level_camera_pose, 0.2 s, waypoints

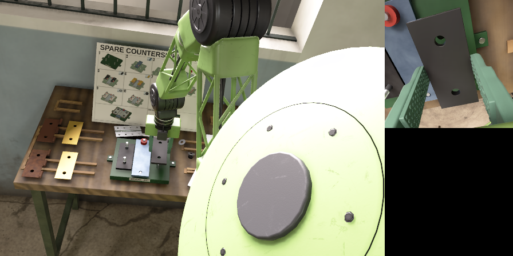R 29 929 862, 0 100 -1, 100 0 1, 52. Base. Camera 1003, 11 68 73, 99 -15 0
R507732466500600499600500501052 B500500500

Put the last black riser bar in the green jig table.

R507734466500600499600500501039
